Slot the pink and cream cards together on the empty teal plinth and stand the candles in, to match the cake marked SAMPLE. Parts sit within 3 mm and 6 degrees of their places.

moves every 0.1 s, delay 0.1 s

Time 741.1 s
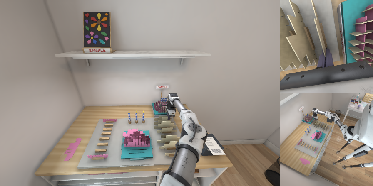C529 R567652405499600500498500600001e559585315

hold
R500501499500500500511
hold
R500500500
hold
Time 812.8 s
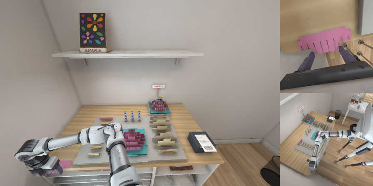C529 R380660311498600500600502503087e469600328

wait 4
R500499500
R500497500
R500493499
R500489498
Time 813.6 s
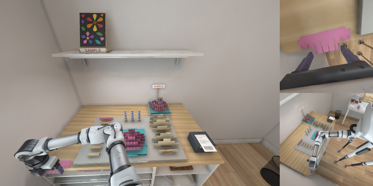C529 R380659311498600500600502503090e469599328

R500487497
R500486497
R500487498
R500490499
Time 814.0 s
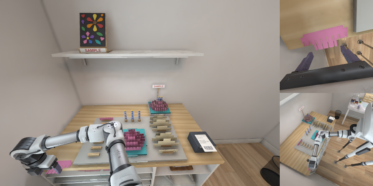C529 R380654310498600500600502503090e469597328

R500495499
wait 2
R500500500
hold
R500500500500500499460
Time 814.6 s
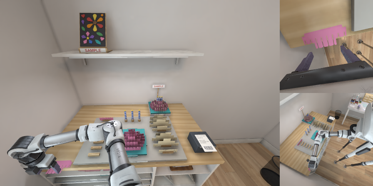C529 R380652310498600500600502503090e469596328

R501499500501498499460
R501498500502495499460
R502497500504492499500
R503496501505489499460
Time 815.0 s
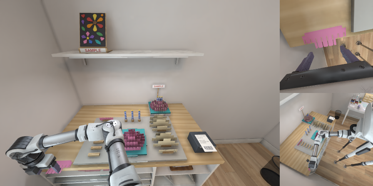C529 R380651310500600502600500507080e468595328

R503494501507486499460
R503493501507484499460
R503493500508483498469
R504493501508483498500
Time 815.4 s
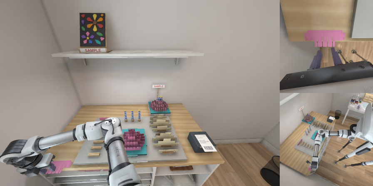C529 R381649310500599512596497528025e468591329

R503493500508483498500
R503493501508483497500
R503494500509483497500
R503494500509483497500
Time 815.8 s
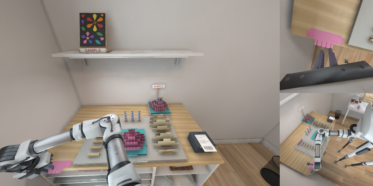C529 R383646310499597524586489550015e467586329

R503493501509484496500
R502493501510484495500
R502493501511485495500
R502493501512486494500
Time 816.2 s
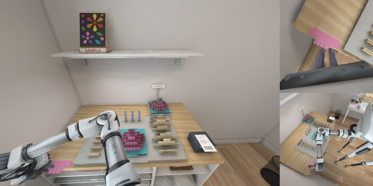C529 R384643310498593537571476566015e466580328

R502493500512486494500
R501494500513487493500
R501494501514488493500
R501494501514488492500
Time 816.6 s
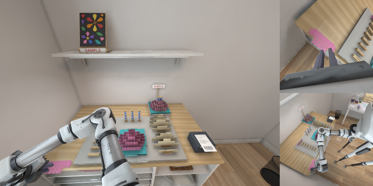C529 R384640311498585553554457572015e462574326

R501493501514489492500
R500494500515490492500e482484487
R499495500516492492500e478477482
R499494500516493493500e478479481
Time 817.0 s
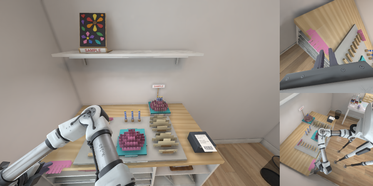C529 R384638311497572569537437568015e456567322

R499493500516494493500
R498494500517495492500
R497495500517496492500
R497495499517497493500
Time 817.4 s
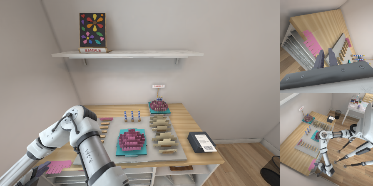C529 R384635311498554584524419553015e446561314

R498495499518497493500
R497495499518497493500
R496495499518498494500e477501475
R496496498518498494500e475496469
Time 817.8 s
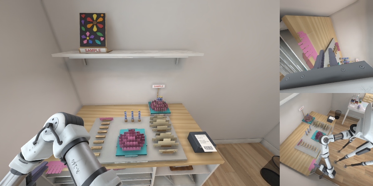C529 R383633310499531595513406531015e437562306

R496496498518498493500e474493464
R496496498516499494500e477494465
R497496498513499495500e482495469
R498497498509499497500e487497476
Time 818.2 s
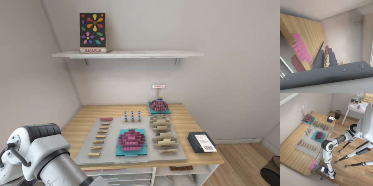C529 R381632310498507600504400507015e427560293

R499498499506499498500
R499499500504500499500e495500491
hold
hold
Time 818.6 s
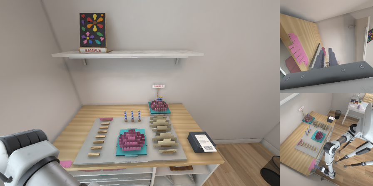C529 R380631309498499600501400499015e423560285

hold
R500503499
R500506499
R499512498
R499517497499499499500
